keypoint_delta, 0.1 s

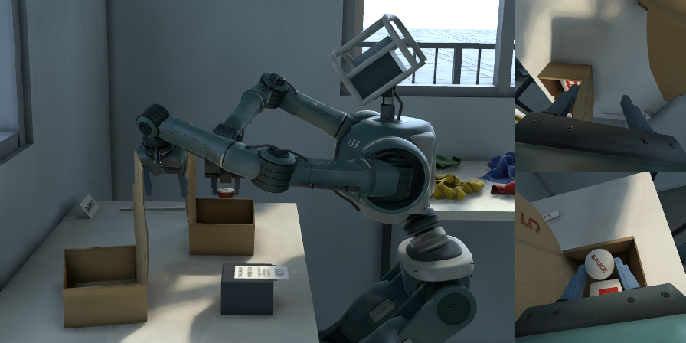R -81 543 2134, -2 82 57, 100 1 3, 50. L -214 478 1862, 8 89 44, -98 0 18, 78. Base. Camera 668, 0 22 97, 100 -1 0

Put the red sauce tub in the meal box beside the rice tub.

R497501504507499501498499497 L500500500 B500500500
